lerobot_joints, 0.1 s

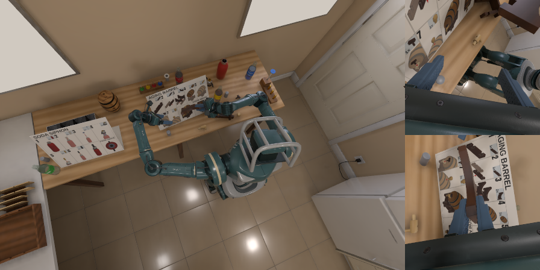R joints 84 2 -65 106 -130 82 -17, 431 167 305, 53 58 -61, 69 13 72, 14. L joints 80 71 -68 75 -48 100 -42, 449 370 231, -7 -74 -67, -78 -38 50, 91. Torso joints 354. Base. Camera -27 389 1380, 25 -17 -95, -35 -93 7
{"right_j1.pos": 83.7, "right_j2.pos": 2.3, "right_j3.pos": -64.9, "right_j4.pos": 106.2, "right_j5.pos": -130.1, "right_j6.pos": 81.7, "right_j7.pos": -16.8, "right_grip.pos": 12, "left_j1.pos": 79.7, "left_j2.pos": 71.0, "left_j3.pos": -67.9, "left_j4.pos": 74.6, "left_j5.pos": -47.7, "left_j6.pos": 99.6, "left_j7.pos": -41.6, "left_grip.pos": 82, "t1.pos": 353.7, "forward.pos": 0.0, "left.pos": 0.0, "turn_left.pos": 0.0}

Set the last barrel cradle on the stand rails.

{"right_j1.pos": 80.8, "right_j2.pos": 4.9, "right_j3.pos": -64.1, "right_j4.pos": 110.9, "right_j5.pos": -131.8, "right_j6.pos": 91.0, "right_j7.pos": -0.3, "right_grip.pos": 0, "left_j1.pos": 82.6, "left_j2.pos": 75.3, "left_j3.pos": -68.2, "left_j4.pos": 91.0, "left_j5.pos": -59.0, "left_j6.pos": 88.7, "left_j7.pos": -25.2, "left_grip.pos": 82, "t1.pos": 353.7, "forward.pos": 0.1, "left.pos": -0.2, "turn_left.pos": 0.0}
